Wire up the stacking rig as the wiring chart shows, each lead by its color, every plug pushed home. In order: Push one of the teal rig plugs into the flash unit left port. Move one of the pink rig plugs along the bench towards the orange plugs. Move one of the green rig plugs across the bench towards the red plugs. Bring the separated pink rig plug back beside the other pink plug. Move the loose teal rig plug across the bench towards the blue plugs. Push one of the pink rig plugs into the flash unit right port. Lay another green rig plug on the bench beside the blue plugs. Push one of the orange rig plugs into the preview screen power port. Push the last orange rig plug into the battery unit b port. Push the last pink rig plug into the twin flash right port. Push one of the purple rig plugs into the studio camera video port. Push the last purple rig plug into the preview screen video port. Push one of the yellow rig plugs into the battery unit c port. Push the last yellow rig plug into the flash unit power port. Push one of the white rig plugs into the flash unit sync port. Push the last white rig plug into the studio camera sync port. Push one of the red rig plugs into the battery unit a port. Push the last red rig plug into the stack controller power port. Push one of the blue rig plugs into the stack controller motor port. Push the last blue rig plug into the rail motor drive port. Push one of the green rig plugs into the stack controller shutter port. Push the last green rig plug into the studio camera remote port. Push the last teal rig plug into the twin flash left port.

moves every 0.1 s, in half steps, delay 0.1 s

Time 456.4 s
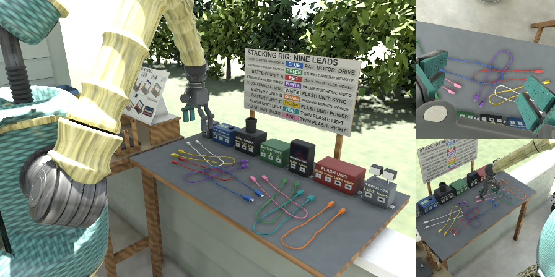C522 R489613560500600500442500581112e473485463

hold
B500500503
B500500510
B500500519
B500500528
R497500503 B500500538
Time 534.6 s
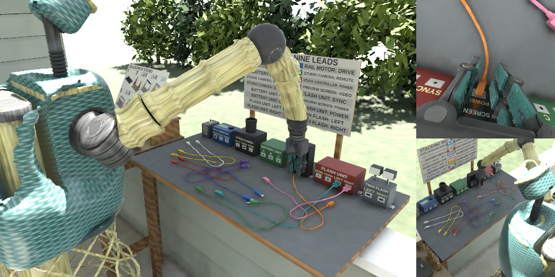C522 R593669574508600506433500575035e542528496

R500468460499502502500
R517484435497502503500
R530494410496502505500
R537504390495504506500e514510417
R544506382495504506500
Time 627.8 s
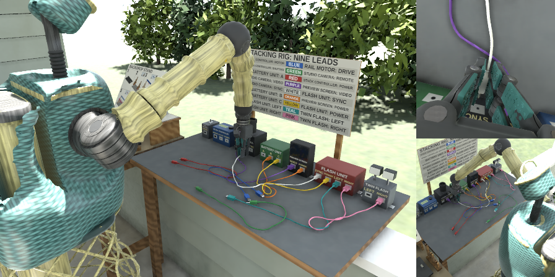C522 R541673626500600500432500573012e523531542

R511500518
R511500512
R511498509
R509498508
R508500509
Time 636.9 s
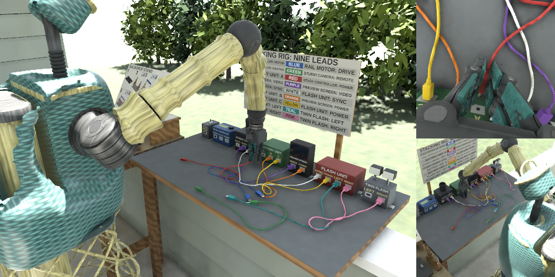C522 R554672609500600500433500574012e529528529

R481478455
R478492434e500468460
R484512436e505484467
R489528451e507500485
R495532472497500500500e507510501
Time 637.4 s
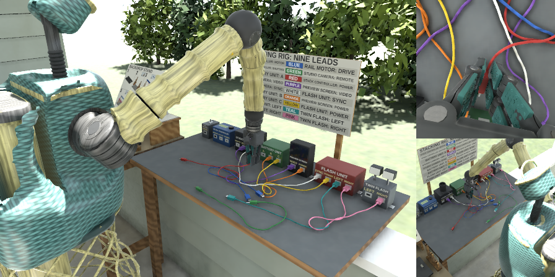C522 R549672595500600501433499574012e529522521

R496528489
R498520496
R498516499
R500516500
R499514502
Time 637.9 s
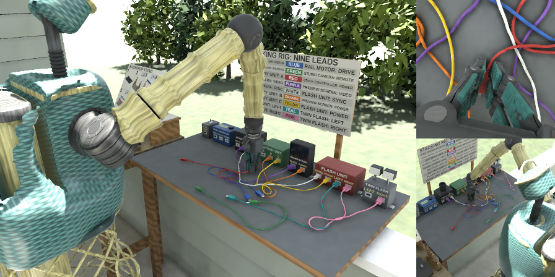C522 R549678593500600500433500574012e530525523

R499508502
hold
hold
hold
hold
R500500500500500500511
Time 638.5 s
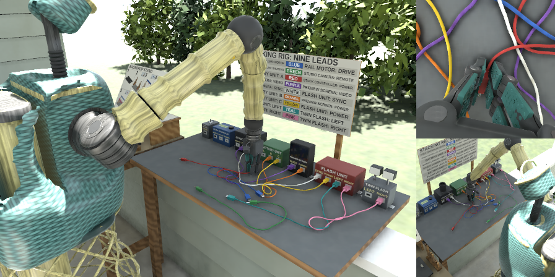C522 R549679594500600500433500574012e530525524

hold
R500498500
hold
hold
R498498499
R498486499
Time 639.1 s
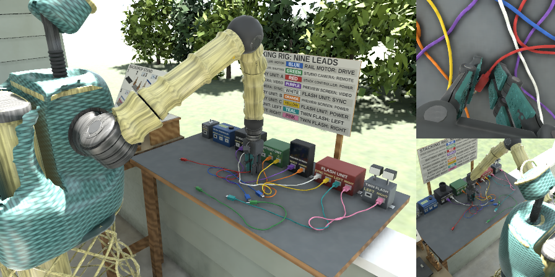C522 R549679594500600500433500574023e530525524

R500466500
R499456502500500500512
R499456502
R499468502
R500486500
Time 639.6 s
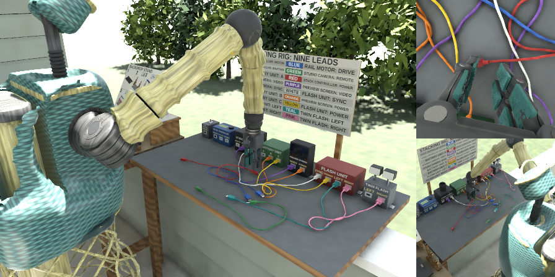C522 R549670594500600500433500574035e528519520

hold
hold
hold
hold
hold
R497498500500514500500
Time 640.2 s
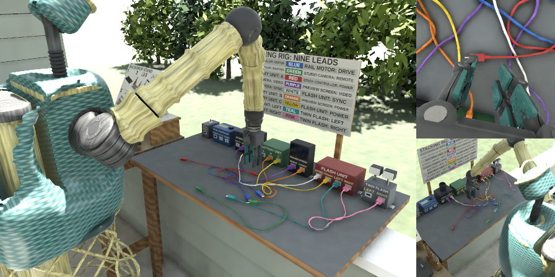C522 R549669594500600500433500574035e528519520

R498498499500532500500e488492511
R497496497500552500500
R497496497500568500500
R497494497500580500500
R495496496500586500500e459478538
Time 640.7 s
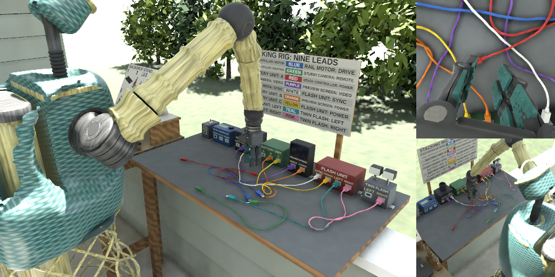C522 R548669593500600500479500598035e520515526

R495496496500586500500
R497496495500586500500
R497498495498576499500e463486534
R494500495498562499500
R494504492500542500500
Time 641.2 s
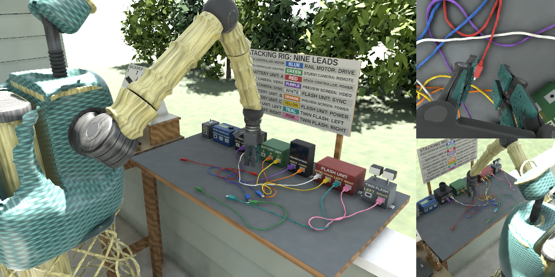C522 R547668592500600500551500586035e510510536

R494506492500526500500
R495506493500512500500
hold
hold
hold
R503508497503490505492
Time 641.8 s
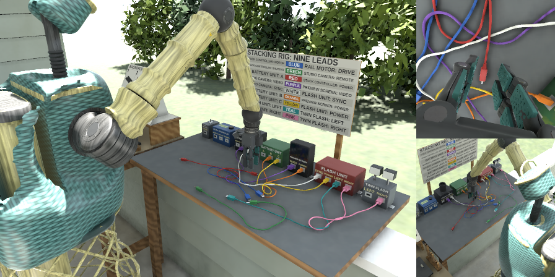C522 R546669590500600500561500579035e509510538

R504518495508482509500
R507528492508484509500
R502530494505488507500
R497524500502492504500
R496518502500496503500
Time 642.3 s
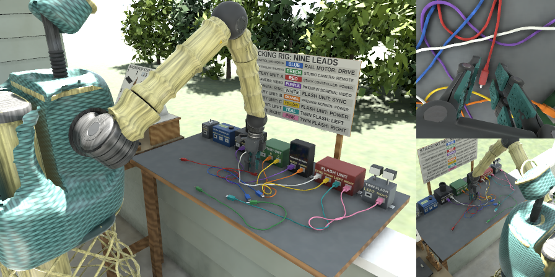C522 R547675589493600504551500586027e520517531

R497518500502498501500
R500516500
R500510500
R499504502
hold
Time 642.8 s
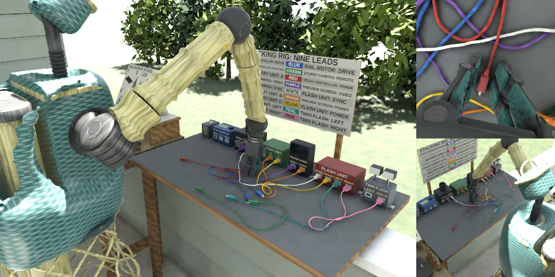C522 R547679589492600505550500587027e521519531

R498500499500500500473
hold
R500500500
hold
hold
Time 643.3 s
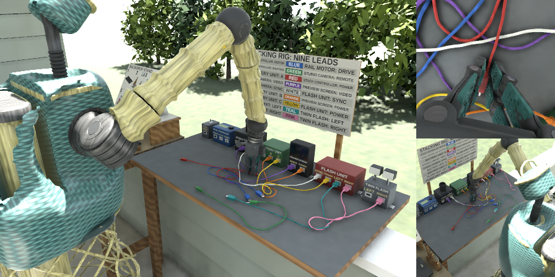C522 R547679589492600505550500587012e521519531

hold
R499482502
R499460502
R499444502500498500500
R500442503498492499500
R501456511498474499500e496480480
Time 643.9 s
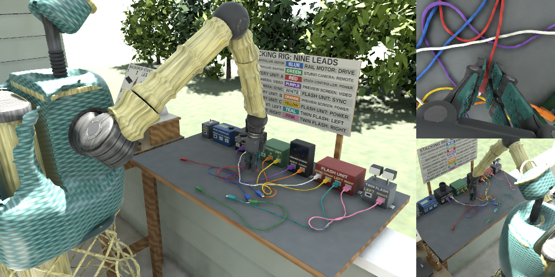C522 R547670589492600505548499588012e518512528

R500472521497454497500e507498485
R504486530498436496500
R504494535500426494500
R503498537500422494500
R503502537500420494500
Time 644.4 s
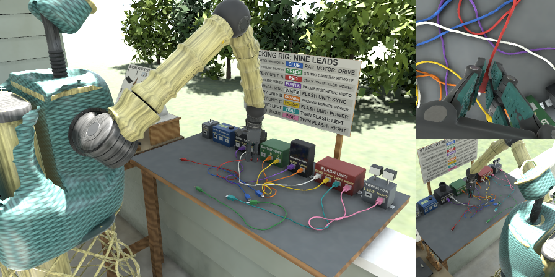C522 R548665597495600500497500600012e521515526

R505508536502422494500e527532497
R507514538504428495500
R517522538503444497500
R523528538503462497500
R523528531501480498500
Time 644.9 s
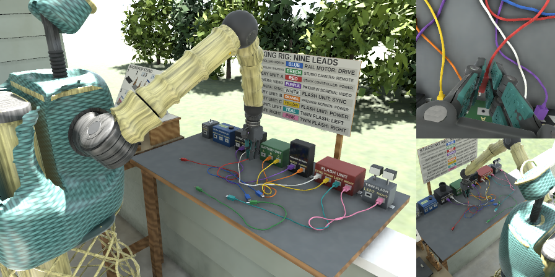C522 R551669607499600500438500578012e528526528

R519520521
R509510508
hold
hold
hold
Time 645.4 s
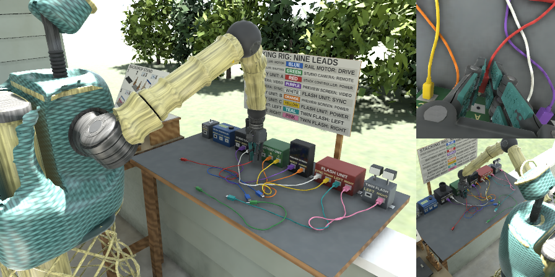C522 R554672610500600500434500575012e529529529

R492488491
R484476476
R478478449e496462462
R475492428e500466455
R479510426e502476464
